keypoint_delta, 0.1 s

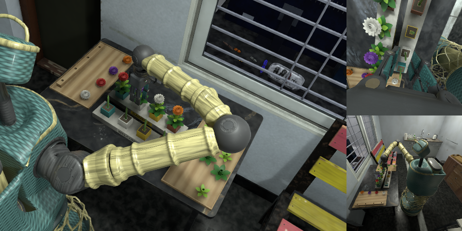R 29 1188 1040, -1 100 1, -57 0 -82, 33. Base. Camera 1428, 12 77 62, 99 -15 0

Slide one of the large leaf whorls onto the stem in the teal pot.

R548504479503501498501501500 B500500500
